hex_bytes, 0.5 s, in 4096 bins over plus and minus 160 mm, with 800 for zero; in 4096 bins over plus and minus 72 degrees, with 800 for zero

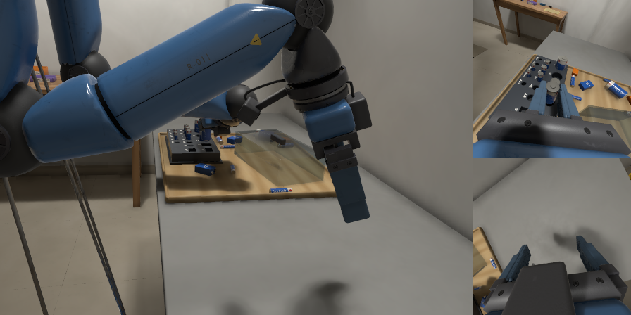R 152 183 446, 41 91 8, -7 12 -99, 94. L -61 249 986, -35 44 83, 91 -2 40, 24. Base. Camera 1121, 2 32 95, 100 -7 0

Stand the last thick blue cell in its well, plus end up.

8008008008008008000007B681C84A801810826FFF800800800
